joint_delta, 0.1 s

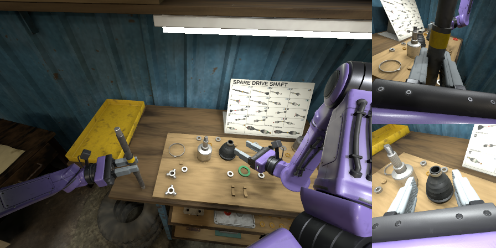R joints 133 39 -36 126 -90 93 150, 421 -426 138, 93 19 -30, 20 -98 0, 62. L joints 93 33 48 84 55 -73 64, 490 11 191, -16 -99 0, -99 16 0, 25. Torso joints 834. Base. Head -23 45. Camera 125 -33 713, 65 -28 -71, -40 -92 0

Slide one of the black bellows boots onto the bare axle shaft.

R485509516490511495495500 L499501500500500499500490 B500500500 E500500
